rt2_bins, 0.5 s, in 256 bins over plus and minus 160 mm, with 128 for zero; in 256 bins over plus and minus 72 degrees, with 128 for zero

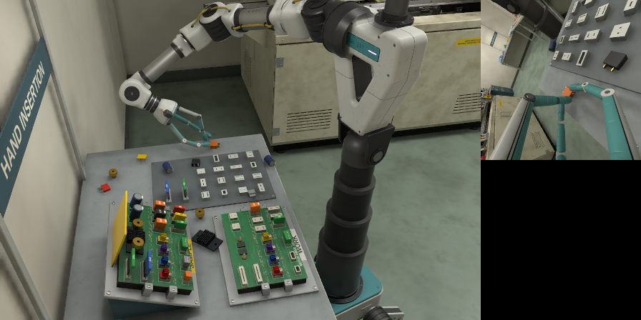R 302 -402 39, -72 40 -57, 50 -27 -82, 35, tips 0 19 187, 22 14 200, -22 14 200. Base. Camera 758 748 892, -35 -71 -61, -89 45 -1

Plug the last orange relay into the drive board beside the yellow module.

0 122 131 112 128 128 130 204 128 128 128 128 128 128 128 128 128 128 128 128
